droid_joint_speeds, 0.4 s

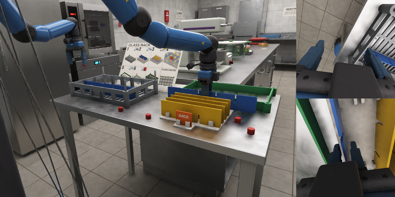R joints 45 30 49 0 -79 60, 446 -586 46, 0 0 -100, -97 26 0, 24. L joints -2 28 76 0 -104 2, 600 199 172, 0 0 -100, 0 -100 0, 94. Torso joints 845. Base. Camera -433 -648 327, 89 34 -31, 34 -94 -5

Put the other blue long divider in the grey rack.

[0.00, 0.00, -0.02, 0.00, 0.01, 0.00, 1.00, 0.00, 0.00, 0.00, 0.00, 0.00, 0.00, 0.00, 0.000, 0.000, 0.000, 0.000]
